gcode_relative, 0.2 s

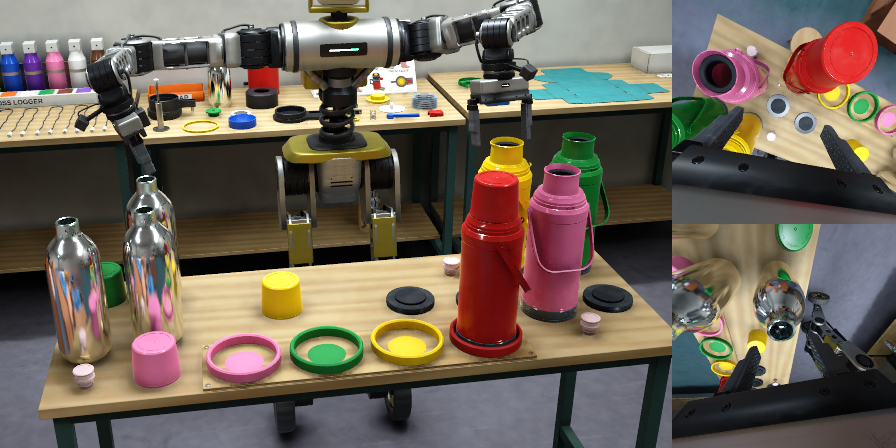R 402 -485 343, -9 28 -95, -96 -29 0, 68. L 572 255 411, 21 4 -98, 20 -98 1, 107. Base. Camera 2176 -327 973, -90 13 -41, 15 99 -1

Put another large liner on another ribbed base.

T2 G91 G1 X-37.9 Y16.5 Z0.7 A-0.7 B5.4 C-0.1 S106.9
